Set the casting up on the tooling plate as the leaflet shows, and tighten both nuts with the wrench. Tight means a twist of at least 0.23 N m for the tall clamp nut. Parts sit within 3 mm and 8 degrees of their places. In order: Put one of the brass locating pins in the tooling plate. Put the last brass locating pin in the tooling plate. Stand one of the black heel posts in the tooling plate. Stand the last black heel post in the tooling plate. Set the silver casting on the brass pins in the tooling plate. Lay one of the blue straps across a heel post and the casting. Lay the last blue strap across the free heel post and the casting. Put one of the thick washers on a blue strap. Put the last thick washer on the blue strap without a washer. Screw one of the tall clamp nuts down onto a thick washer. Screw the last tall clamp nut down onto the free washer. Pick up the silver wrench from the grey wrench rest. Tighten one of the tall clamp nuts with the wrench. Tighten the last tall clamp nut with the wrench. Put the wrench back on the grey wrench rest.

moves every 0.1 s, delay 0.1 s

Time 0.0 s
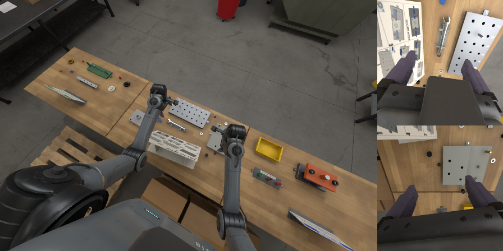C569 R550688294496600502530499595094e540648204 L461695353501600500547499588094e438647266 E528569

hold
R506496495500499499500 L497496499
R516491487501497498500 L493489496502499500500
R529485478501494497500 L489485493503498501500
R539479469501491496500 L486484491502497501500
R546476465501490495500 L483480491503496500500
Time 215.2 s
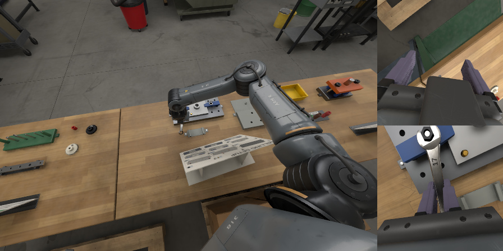C563 R488679352505594534599500487017e549580335 L384668185466594506419468550094e483652160 E459563

R485500502500518500500e470498493
R485500503500518501500e470496492
R486500504500518501500e471495491
R487500505500517501500e471495490
R488500505500516501500e474499490
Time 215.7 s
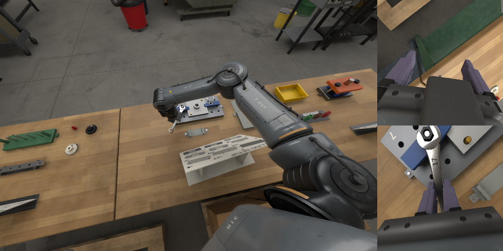C563 R482679354514594531591500459017e536578331 L384668185466594506419468550094e483652160 E459563

R489500505500515501500e480504491
R490500505500512501500
R494500503500508501500
R496500502
hold
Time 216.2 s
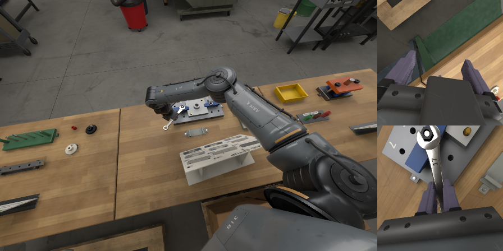C563 R478679355520594528583500444017e527579327 L385668185466594506419468550094e483652160 E459563

hold
R499499500500500501500
R500498499500498501500
R500493499
R500485500500498500500e501487503
R501477500499495499500e502474503
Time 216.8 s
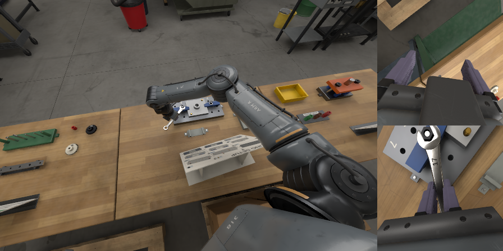C563 R478677355518594528583500445017e529578328 L384668185466594506419468550094e483652160 E459563

R504471499497491499500e508466505
R510475496494482499500e520470509
R516485492492473499500e532478512
R518493490491468499500e536487512
R517498490491467500500e538496511
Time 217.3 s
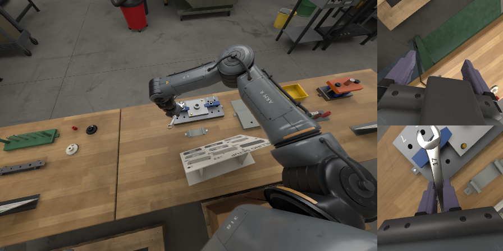C563 R482666353512596525595496470017e537564332 L384668185466594506419468550094e483652160 E459563

R515499491493467501500e537497509
R516500490494466501500e534494506
R517500490495466502500e533493504
R517500491495467503500
R516499491496466503500
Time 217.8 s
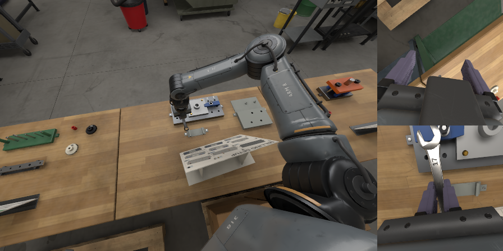C563 R492665347496599514592498540017e561560337 L384668185466594506419468550094e483652160 E459563

R516500490498466504500e539507501
R516500490499466505500 Le500500500
R518500491500466505500
R517500490500467505500
R516498491501467507500
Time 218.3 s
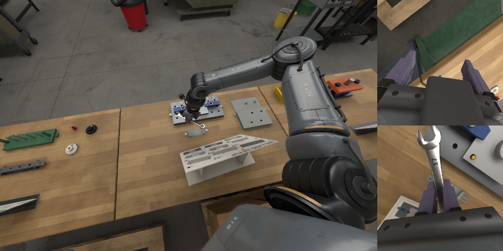C563 R501665342483598505554505584017e578562336 L385668185466594506419468550094e483652160 E459563

R517501491503466507500
R517505490504467508500e534513490
R515519491504471508500
R513535493504476507500
R507542496502485504500
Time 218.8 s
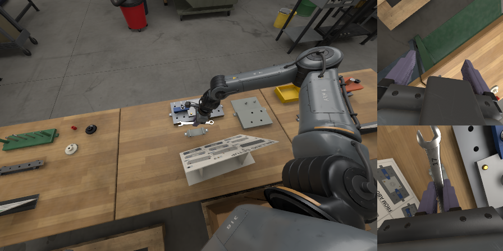C563 R510671336468595495490502599017e597569331 L385668185466594506419468550094e483652160 E459563

R502542499e492521502
R500535500
R500525500
R500516501
R500511501
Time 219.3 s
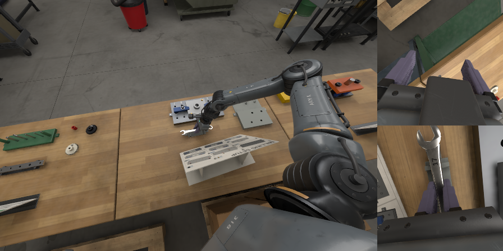C563 R511689336467594493481501598017e593577332 L384668185466594506419468550094e483652160 E459563

R500506500
hold
hold
R500500500500500500520
hold
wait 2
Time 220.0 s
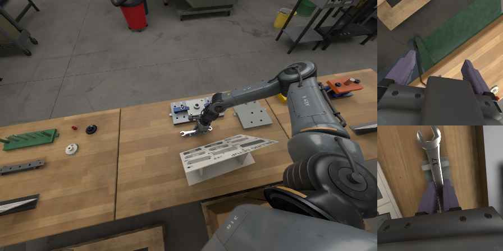C563 R511692336467594493481501598017e591578333 L384668185466594506419468550094e483652160 E459563

hold
hold
R500498500
R500487500
R502474501500500500540
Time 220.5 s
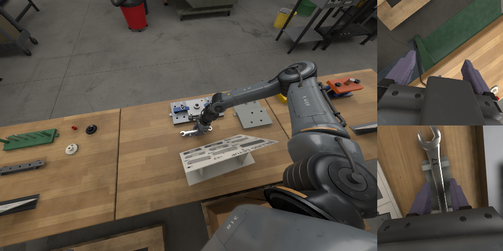C563 R511691336467594493481501598037e593577332 L384668185466594506419468550094e483652160 E459563

R511463502500500500540
R519456504500500500540
R527455505500500500540
R530457506500500500540
R528461505500500500536
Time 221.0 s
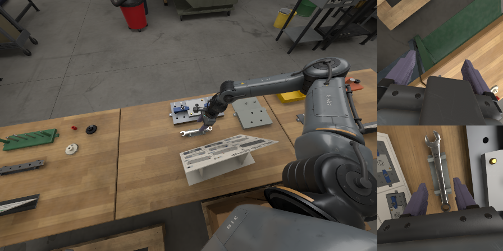C563 R519671337466594494481500598059e606571327 L384668185466594506419468550094e483652160 E459563

R523467505
R517476504
R512484502
R506492501
hold
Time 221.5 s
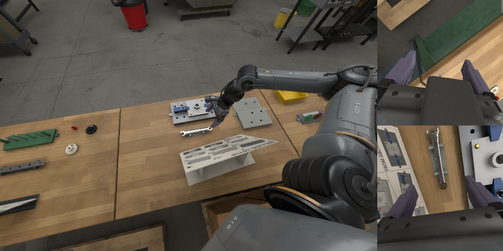C563 R531655340466594494482500598094e621569317 L384668185466594506419468550094e483652160 E459563

hold
hold
R500500500
hold
hold
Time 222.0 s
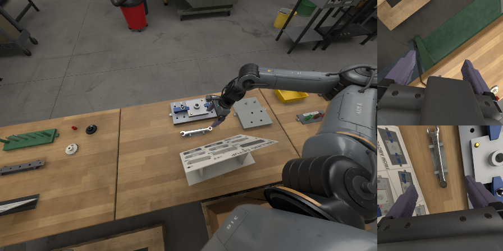C563 R531655340466594494481500598094e620569317 L384668185466594506419468550094e483652160 E459563

hold
hold
hold
hold
hold
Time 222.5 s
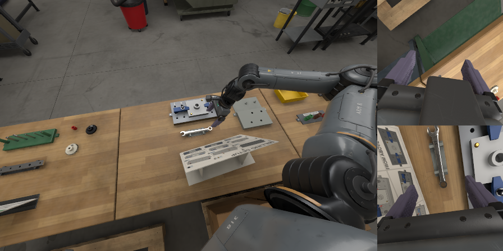C563 R531655340466594494481500598094e620569317 L384668185466594506419468550094e483652160 E459563

done
